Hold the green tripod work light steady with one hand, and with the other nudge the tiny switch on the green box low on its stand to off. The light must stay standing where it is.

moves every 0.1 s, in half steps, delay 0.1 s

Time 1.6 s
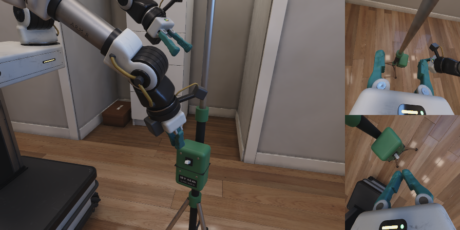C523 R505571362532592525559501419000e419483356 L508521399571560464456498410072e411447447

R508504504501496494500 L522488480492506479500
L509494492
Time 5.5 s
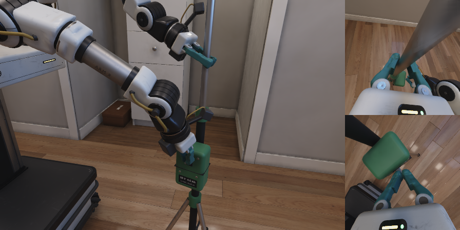C523 R511587370533591526562500422000e424502362 L524527389577550460454500411013e423461439

R498518501
hold
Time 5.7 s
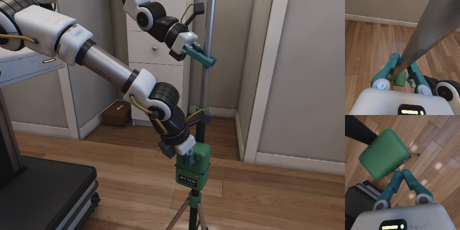C523 R511588369533591525562499422000e424504362 L524527389577550461454500411012e423461439

R497496502
R494478495
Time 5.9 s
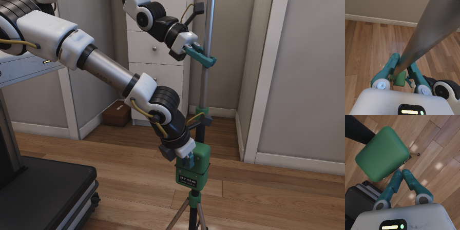C523 R511589370533591525562499422000e424505363 L524527389577550460454500411012e423461439

R491462487
R489456484
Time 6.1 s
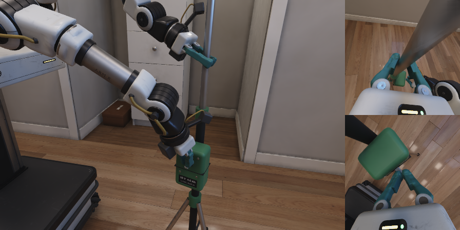C523 R511587369533591525562499421000e424504362 L524527389577550460454500411012e423461439

R491466487
hold
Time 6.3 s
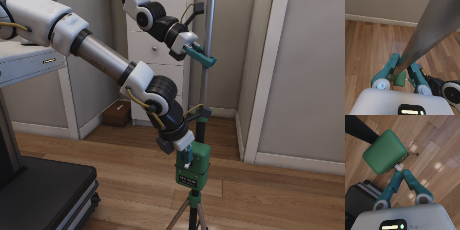C523 R510583367533591525562499421000e423499360 L524527389577550460454500411012e423461439

hold
hold
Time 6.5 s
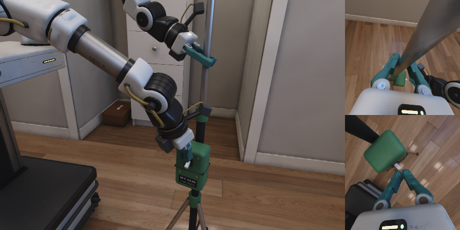C523 R509582367533591525562499421000e423497359 L524527389577550460454500411012e423461439

hold
R493490493 L496498501500500500540
R487480482 L496498501500500500540
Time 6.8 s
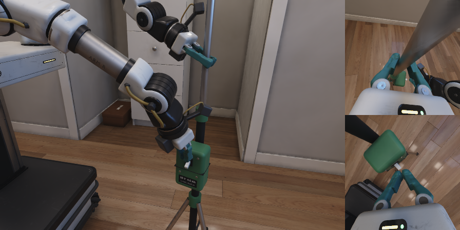C523 R509582367533591525562499421000e423497359 L524527389577550460454500411012e423461439

R482472471 L494498499500500500540
R479468466 L494496499500500500540
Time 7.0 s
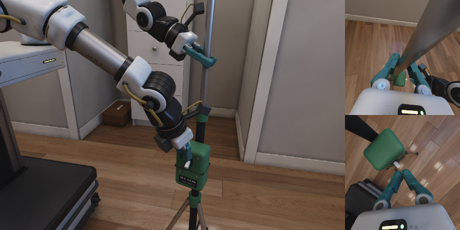C523 R509580365533591525562499421000e422495358 L524527389577550461454500411012e423461439

R478466464 L497496500500500500540
R479466463 L500498503500500500525
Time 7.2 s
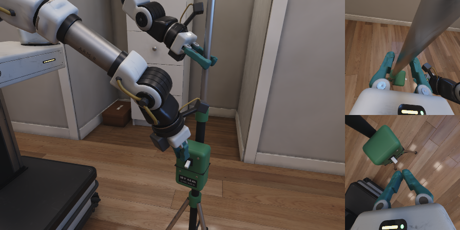C523 R506577361533591525562499421000e421491355 L523527388577550460454500411047e422461438

R480468465
R481472469 L495496503
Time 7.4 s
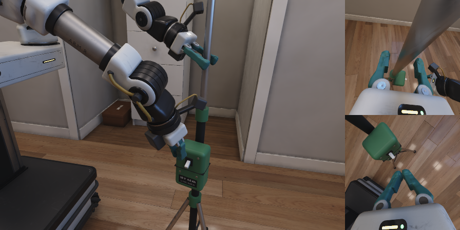C523 R504574357533591525562499421000e419487353 L523527388577550461454500411052e422461438

R485476474 L482488510
R486478476 L467478516
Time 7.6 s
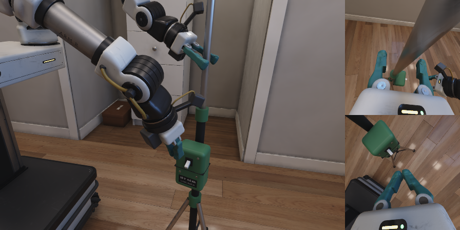C523 R503571354533591525562499421000e417485351 L523527388577550460454500411072e422461439

R487480482 L446462528
R490484485 L430452536
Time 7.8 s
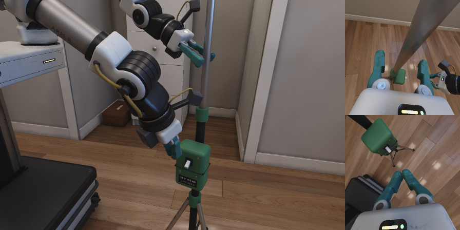C523 R501569351533591525562499421000e416483349 L520525390577550460454500411072e420457439

R494488492 L418446543
R497492495 L422448542
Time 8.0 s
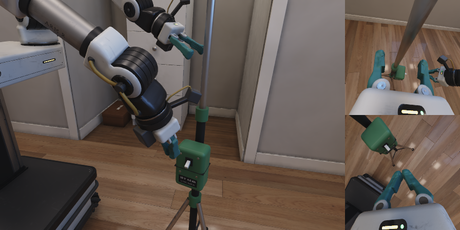C523 R500568350533591526562499421000e415482348 L513520394577550460454500411072e414451442

L449466528
R498498501 L481486511
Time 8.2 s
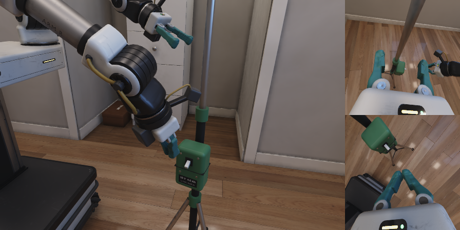C523 R500567349533591526562499422000e415481348 L505515398577550460454500411072e406444446

hold
hold
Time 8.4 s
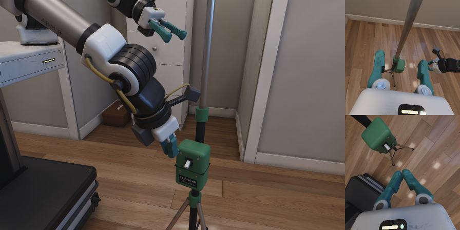C523 R500567349533591526562499421000e415482348 L503513399577550460454500411072e404443447

hold
hold
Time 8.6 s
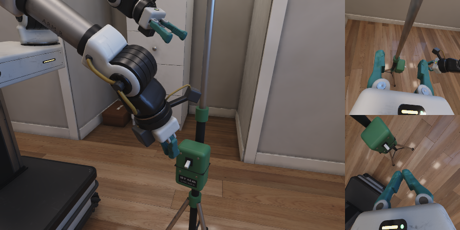C523 R500567349533591526562499421000e415482348 L503514399577550460454500411072e404443447

hold
L497496502
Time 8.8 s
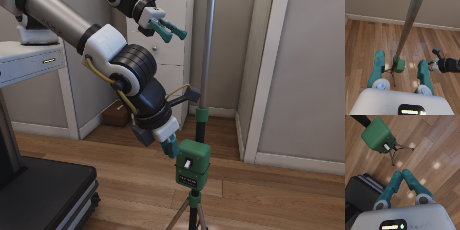C523 R500567349533591525562499421000e415481348 L503513399577550460454500411072e404443447

hold
hold
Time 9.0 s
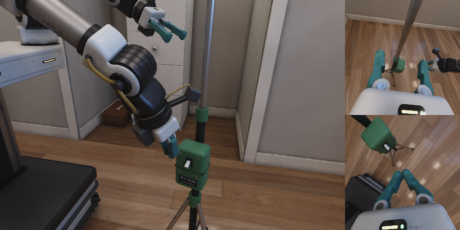C523 R500567349533591525562499421000e415481348 L503513399577550460454500411072e404443447

hold
hold
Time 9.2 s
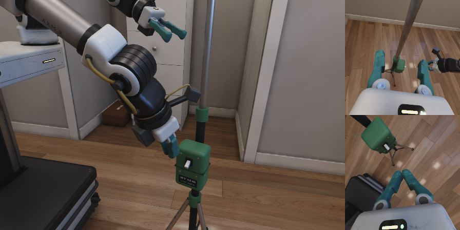C523 R500567349533591525562499421000e415481348 L503513399577550460454500411072e404442447

hold
hold
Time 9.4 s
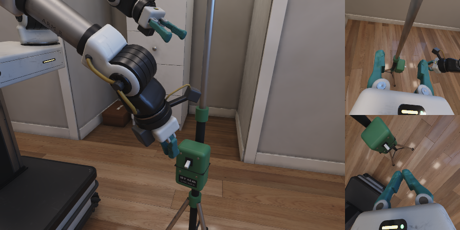C523 R500567349533591525562499421000e415481348 L503513399577550460454500411072e404443447

hold
hold
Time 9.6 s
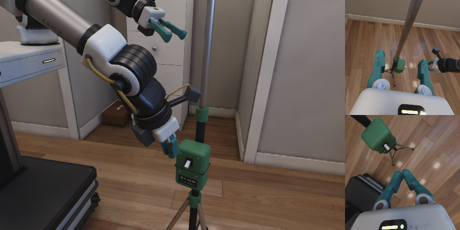C523 R500567349533591525562499421000e415481348 L503513399577550460454500411072e404443447

hold
hold
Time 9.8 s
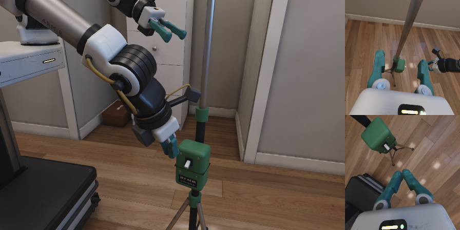C523 R500567349533591525562499421000e415481348 L503513399577550460454500411072e404443447

done
